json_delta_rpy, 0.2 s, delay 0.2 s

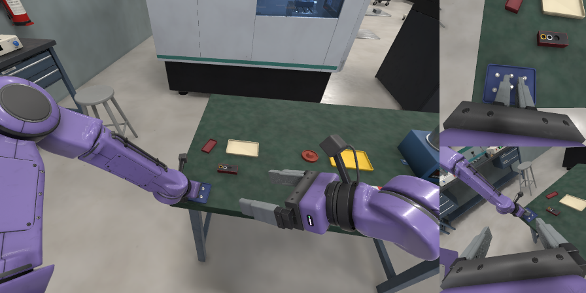R 375 1 318, 32 81 -50, 89 -44 -14, 94. L 537 226 30, 59 -3 -81, -4 -100 0, 16. Camera 130 21 650, 71 19 -68, 26 -97 0

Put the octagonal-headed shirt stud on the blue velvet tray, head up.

{"left": {"position": {"x": -8.7, "y": -0.3, "z": 32.0}, "grip": 0.43}}
